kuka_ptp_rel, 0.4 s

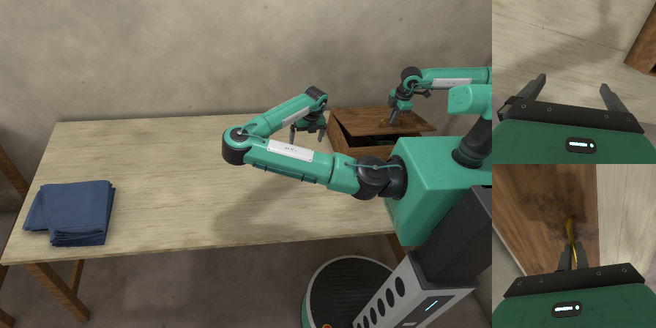R joints 106 26 -104 104 -77 80 -18, 540 -56 241, 0 1 -100, -100 -6 0, 10. L joints 104 75 -100 129 -85 90 -119, 427 344 232, -1 0 -100, 12 -99 0, 110. Torso joints 630. Base. Camera -552 677 1169, 67 -6 -74, -6 -100 3

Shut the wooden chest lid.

R: PTP_REL {A1 -2.33, A2 0.23, A3 -1.65, A4 2.70, A5 -3.22, A6 -2.36, A7 2.64}
R: GRIP(7.1)
